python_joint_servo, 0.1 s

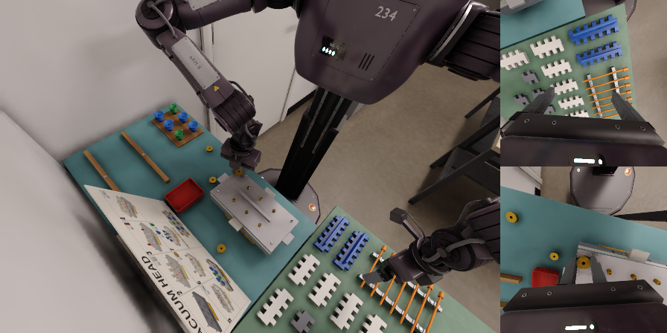R joints 69 42 -99 116 -75 -25 155, 339 -136 108, 0 0 -100, -11 99 0, 25. L joints 109 68 -130 113 -67 -2 -172, 401 331 182, 0 0 -100, -82 57 0, 110. Torso joints 869. Base. Camera 690 57 740, -51 -23 -83, -53 84 9
right.servo_j([1.196, 0.738, -1.725, 2.019, -1.313, -0.428, 2.703])
right.gripper.move(0.025)
left.servo_j([1.910, 1.186, -2.272, 1.979, -1.164, -0.034, -3.008])
left.gripper.move(0.110)
torso.move(0.869)
base.move(0.000, 0.000, 0.000)

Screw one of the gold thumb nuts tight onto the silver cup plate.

right.servo_j([1.197, 0.737, -1.724, 2.019, -1.316, -0.426, 2.704])
right.gripper.move(0.040)
